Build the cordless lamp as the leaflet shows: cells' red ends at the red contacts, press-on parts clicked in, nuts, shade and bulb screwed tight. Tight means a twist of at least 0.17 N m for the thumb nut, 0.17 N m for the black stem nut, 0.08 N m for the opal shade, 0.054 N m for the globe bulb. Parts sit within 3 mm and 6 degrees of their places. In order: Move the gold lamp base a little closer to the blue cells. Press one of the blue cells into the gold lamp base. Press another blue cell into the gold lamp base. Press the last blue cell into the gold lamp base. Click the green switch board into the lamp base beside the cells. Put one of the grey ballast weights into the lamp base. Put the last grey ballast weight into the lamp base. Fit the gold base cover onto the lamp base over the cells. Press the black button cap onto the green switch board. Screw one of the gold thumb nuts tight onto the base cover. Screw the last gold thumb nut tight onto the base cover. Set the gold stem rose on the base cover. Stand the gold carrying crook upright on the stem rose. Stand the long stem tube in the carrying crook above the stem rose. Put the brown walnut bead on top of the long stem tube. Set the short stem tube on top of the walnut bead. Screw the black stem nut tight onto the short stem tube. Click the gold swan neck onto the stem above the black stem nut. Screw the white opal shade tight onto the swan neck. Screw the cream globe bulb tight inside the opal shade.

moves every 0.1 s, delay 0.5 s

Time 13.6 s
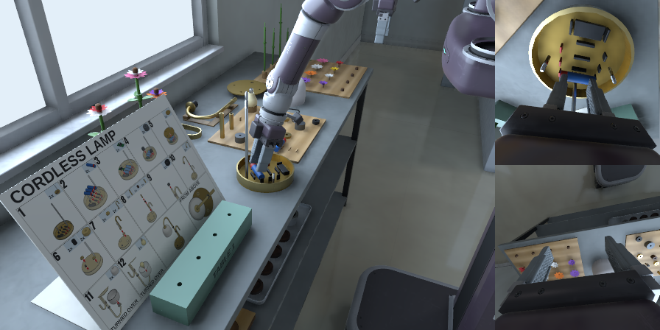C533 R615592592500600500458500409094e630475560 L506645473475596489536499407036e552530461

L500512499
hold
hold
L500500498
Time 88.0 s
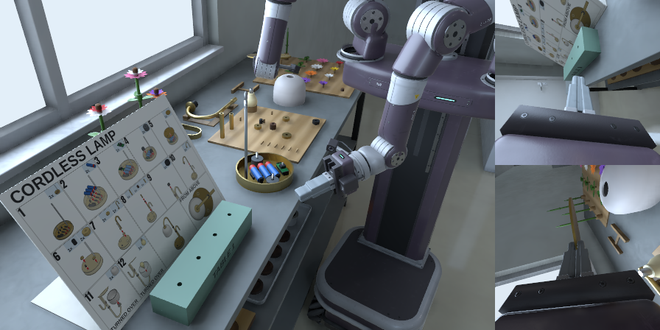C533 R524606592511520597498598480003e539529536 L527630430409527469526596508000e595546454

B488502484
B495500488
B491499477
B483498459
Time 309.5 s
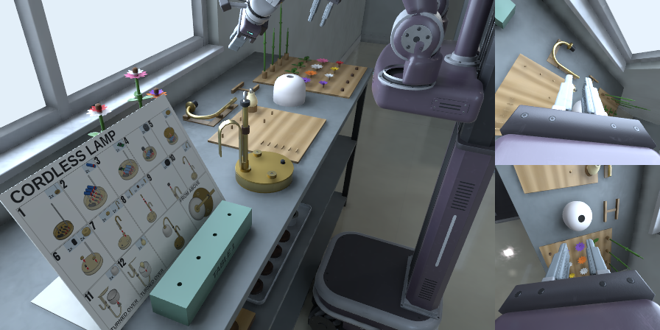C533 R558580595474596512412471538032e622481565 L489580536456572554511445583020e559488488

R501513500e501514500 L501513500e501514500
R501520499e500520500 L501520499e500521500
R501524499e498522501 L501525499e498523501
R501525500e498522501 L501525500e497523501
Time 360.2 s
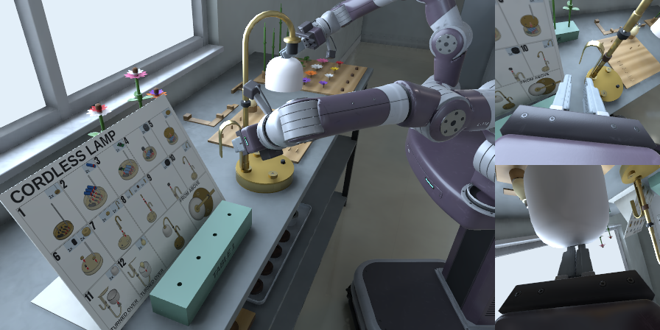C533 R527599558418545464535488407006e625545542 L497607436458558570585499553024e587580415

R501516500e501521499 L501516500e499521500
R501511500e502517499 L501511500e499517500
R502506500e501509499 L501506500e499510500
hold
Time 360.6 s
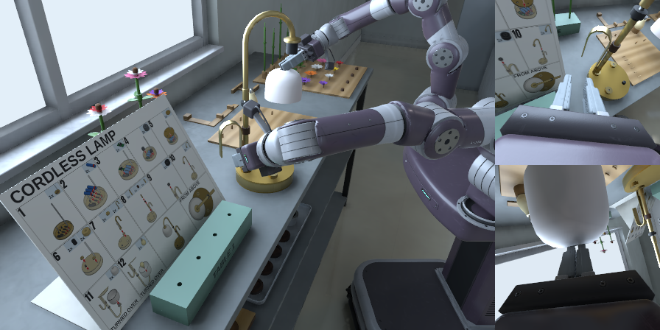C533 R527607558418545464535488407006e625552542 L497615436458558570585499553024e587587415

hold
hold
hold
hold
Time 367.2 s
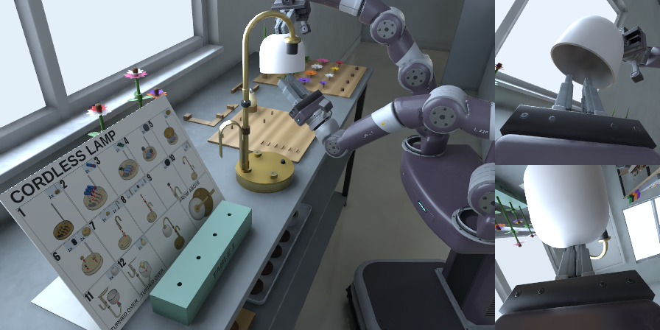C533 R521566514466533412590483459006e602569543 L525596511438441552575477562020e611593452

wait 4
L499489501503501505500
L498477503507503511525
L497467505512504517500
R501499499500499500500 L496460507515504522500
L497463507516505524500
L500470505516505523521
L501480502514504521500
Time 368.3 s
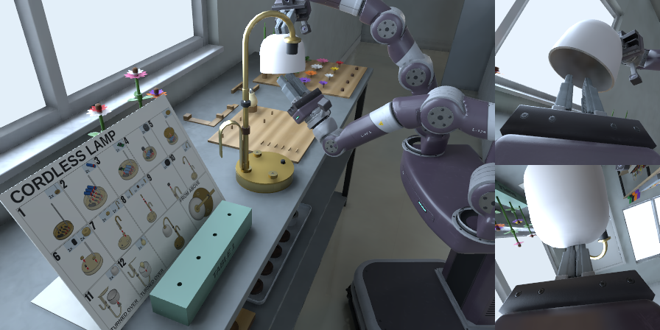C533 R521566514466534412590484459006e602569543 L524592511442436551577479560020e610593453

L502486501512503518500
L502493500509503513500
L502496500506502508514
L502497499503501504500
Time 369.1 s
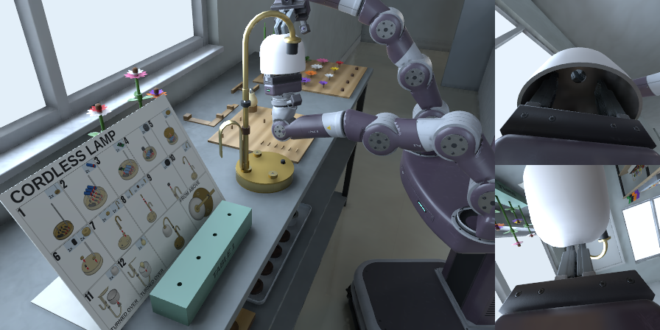C533 R521566514467533412590484460007e601570544 L523573515494403523588506547070e586617467

hold
hold
hold
hold
hold
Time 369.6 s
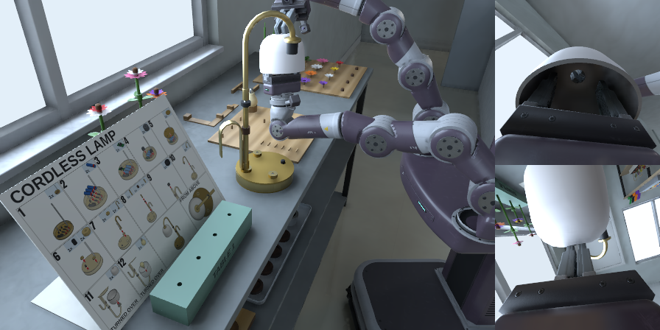C533 R521566514466534412590485460007e602569543 L523573515495403522588507547071e584619468

hold
hold
hold
hold
hold
hold
hold
R502500498
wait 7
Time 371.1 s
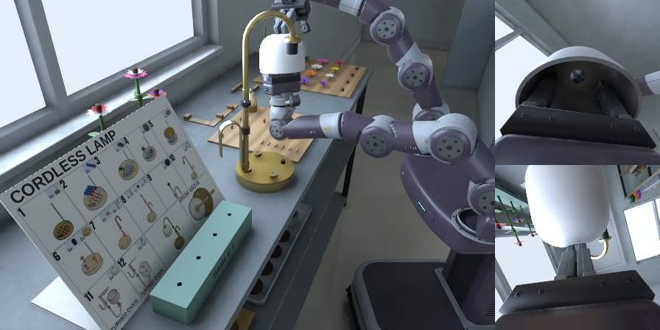C533 R521566514466534412590484459008e602569543 L523573515495403522588507548071e584619468

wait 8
L502497499500501500500
hold
hold
hold
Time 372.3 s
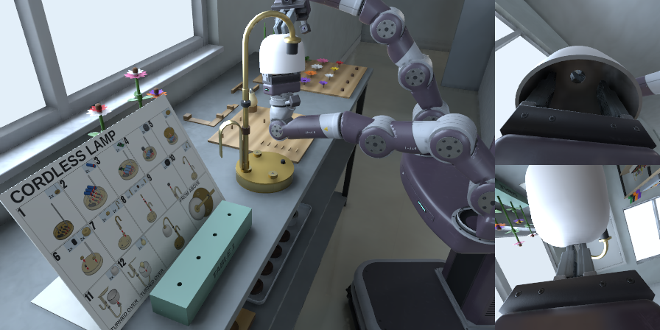C533 R521566514466534412590484459009e602569543 L523573515495403522588507548073e584619468

hold
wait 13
R502500498500499500495
R502500498500499500495
hold
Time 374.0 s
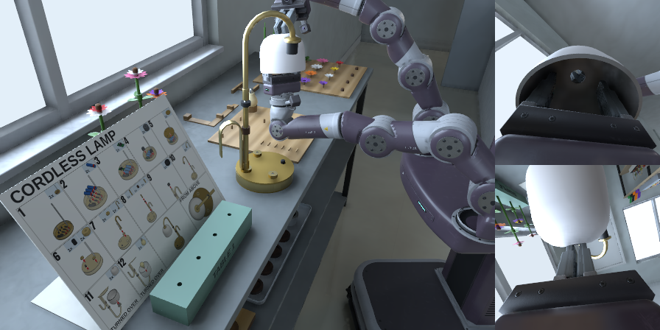C533 R521566514466533412590484459009e602569543 L523573515496403522588507548074e584619468

hold
R501493501
R501483506 L501499499
R504478514
R508479524
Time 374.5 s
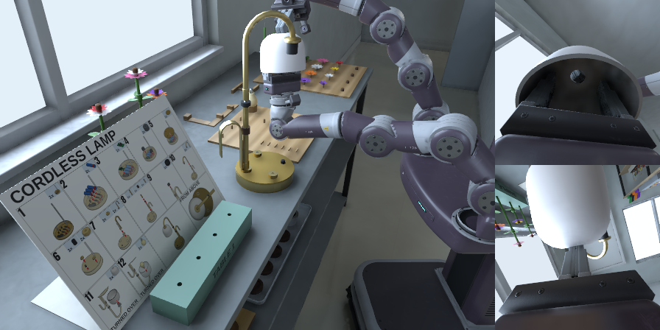C533 R521566514467533412590483460000e601569543 L523572515496403522588507547074e584619468

R511482526e473533527
R509491517e475533522
Re487519511
hold
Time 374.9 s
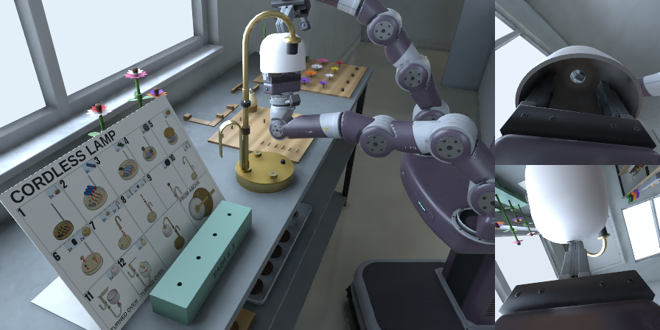C533 R521563515467534412590483460000e599571545 L523572515496403522588507547074e584619468

hold
hold
hold
R502499499
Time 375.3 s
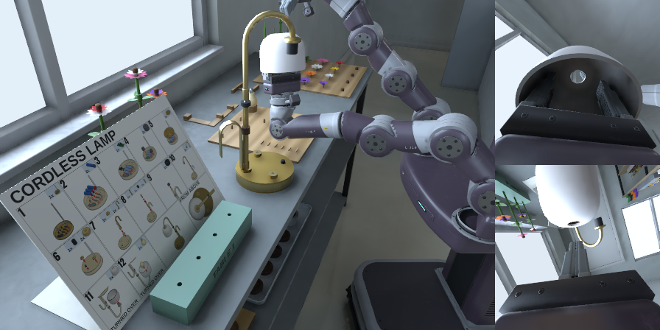C533 R525556525467534412590484460000e589582554 L523573516496403522588507547074e584619468

hold
L503498498500502499500
L509499495501511497500
L516500491502522494500
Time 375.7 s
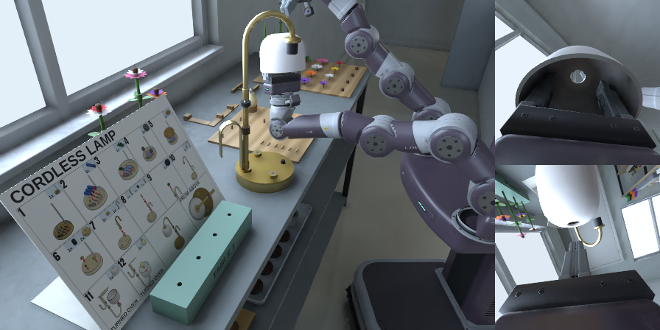C533 R525556525467533412590483460000e588584555 L523573515496403522588507547075e584619468

L522499488503534491500
L524499485505543489500
L522500484505546488500
L518500484505547489500
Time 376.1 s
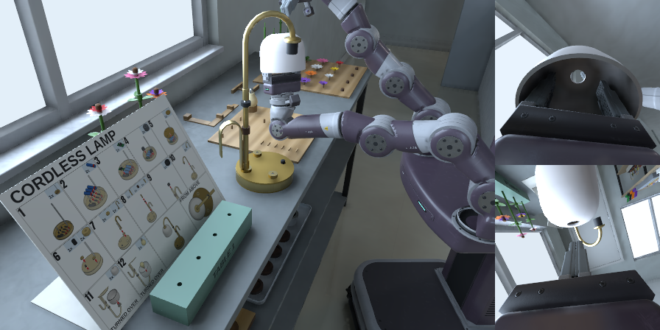C533 R525556525467533412590483460000e589583555 L523572515495403522589506546075e584618468

L516500484506548489500e515497490
L514500485506547488500e517504490
L513500485507547489500e515502490
L512500485507547489500e513503491
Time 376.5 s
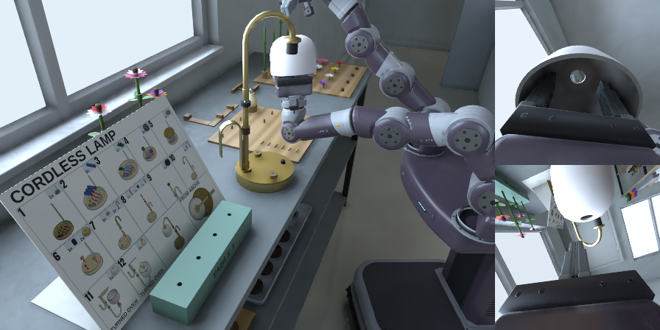C533 R525556525467533412590483460000e589583555 L532573510492403521599490491075e594609463

L510500485507547490500e512501491
L510500485508547490500e509495493
L509501486508547490500e508492494
L508500486508547490500
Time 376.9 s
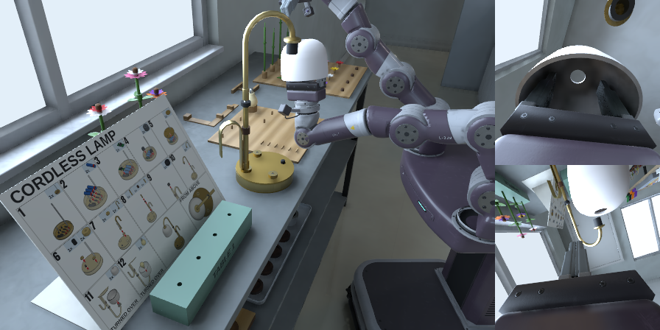C533 R525556525467533412590483460000e589583555 L538574504490403520566478428075e601608459

L506500485508546490500
L505500485509546491500
L505501486510547491500e502492496
L504500486510547491500e502491496
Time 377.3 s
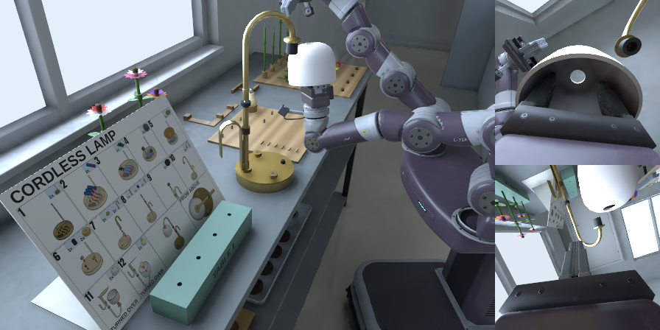C533 R525556525467533412590483460000e589583555 L542575498488402518507481402075e605607456

L503500486510547491500
L501501486510547492500
L500500486510546492500
L499500487511546492500
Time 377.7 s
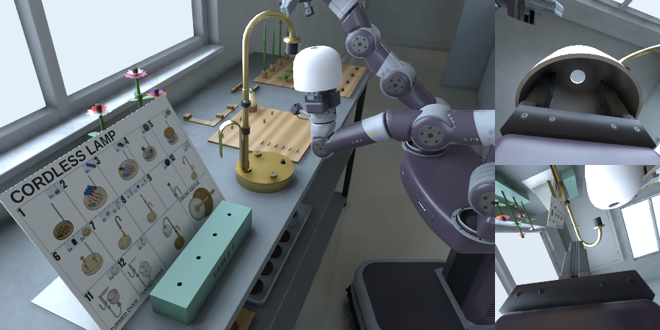C533 R525556525467533412590483460000e589583555 L545575492485402516432499427075e608603453

L499501487512547492500e498495498
L497501487511547493500e496494498
L495500487512546493500
L494500487512546493500
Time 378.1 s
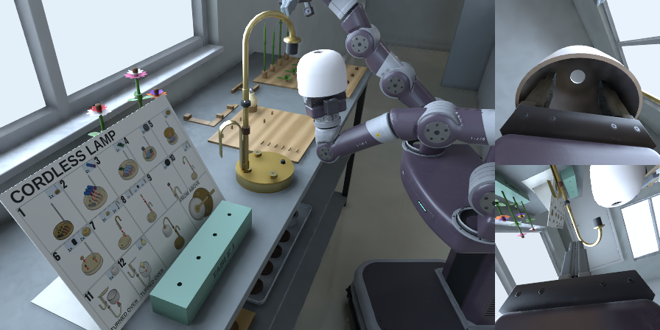C533 R525556525467533412590483460000e589583555 L545576486482403514402516490075e610601450

L491500487512546494500
L486501489512544494500e492507498
L479501494510536495500e487511501
L475500499507526496500e484514503
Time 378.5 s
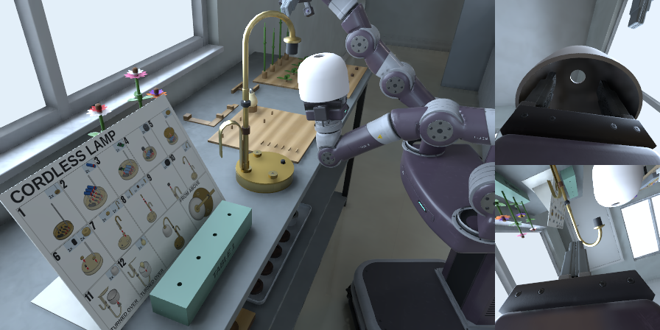C533 R525556525467533412590483460000e589583555 L544577481480403512418523552075e609599449

L478500503504513498500e486514504
L485500504e489510504
L493499502500500499500e495505502
hold
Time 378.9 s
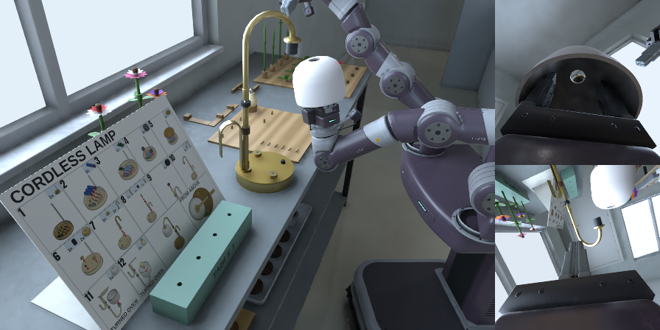C533 R525556525467533412590483460000e589583555 L539578476478403510474516595075e607601448

hold
hold
L498496501501500503500
L496494502502500506500
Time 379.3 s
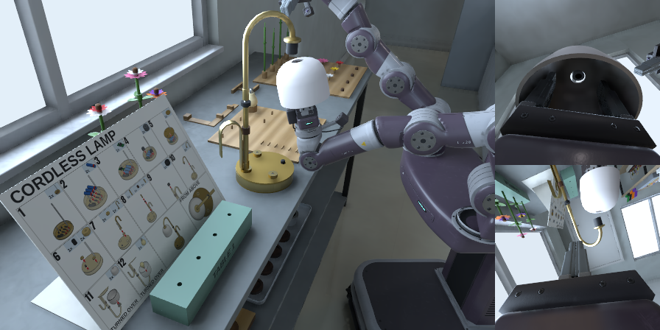C533 R525556525467533412590483460000e589583555 L529578477478403509498509600075e601606450

L495493502503500507500e486514506
L495493501503500507500e486516505
L496494500503500506500
L497495500502500505500
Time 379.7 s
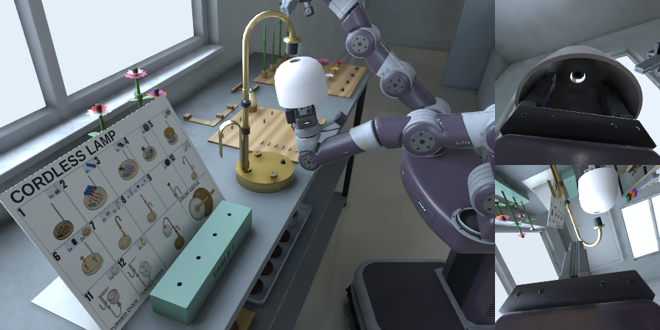C533 R525556525467533412590483460000e589583555 L529578477478403509498509600075e600607450

L499496500501500503500
L501498499
hold
hold
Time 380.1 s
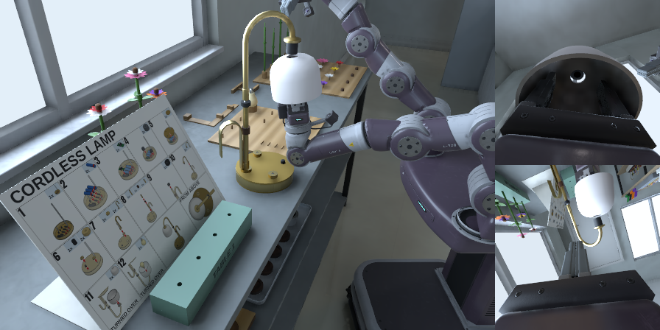C533 R525556525467533412590483460000e589583555 L526575478488401505497505600075e593613453

hold
hold
L502499498
L502497498501500502500
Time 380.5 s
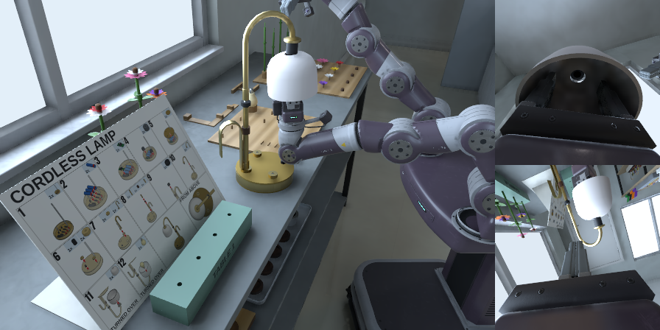C533 R525556525467533412590483460000e589583555 L525574479492400503497503600075e592614453

L501494499501500503500
L500494499501500503500
L501493499501500503500
hold
hold
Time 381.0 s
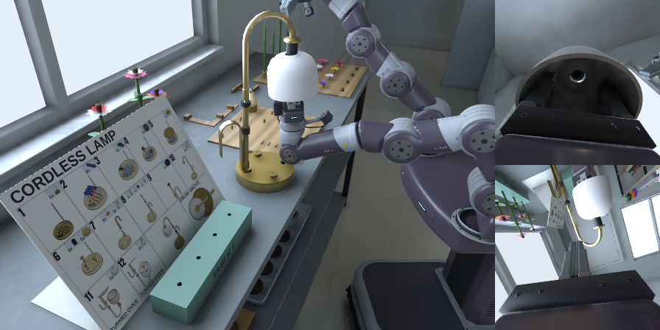C533 R525556525467533412590483460000e589583555 L526574478493400503497503600075e592614453

hold
L500495499501500503500
L500492499501500505500
L500492498500500504500
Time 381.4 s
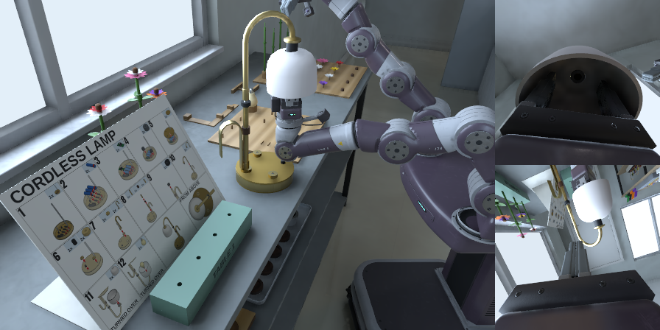C533 R525556525467533412590483460000e589583555 L525572479497400502497502600075e590614454

L501492498500500502500
L501492499e497494501
L501493499e498492501
L501496499500500500500e498495500
